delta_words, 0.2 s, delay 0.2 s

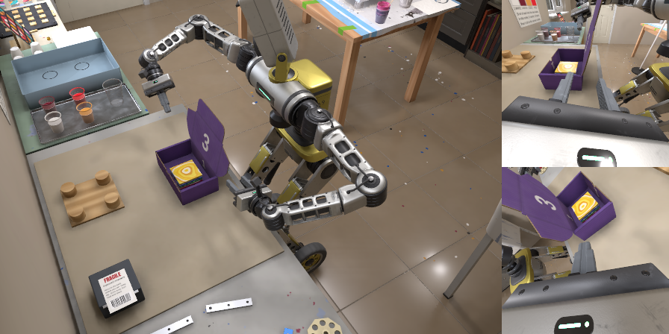R -314 1041 1292, 36 60 -72, -93 32 -20, 0. L -44 1047 929, -53 20 83, 85 22 49, 44. Base. Camera 1196, 0 72 69, 100 0 0

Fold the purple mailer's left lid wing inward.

R right 45 down 5 away 8 tipnear 25 ccw 11 tipleft 13 L right 0 B500500500
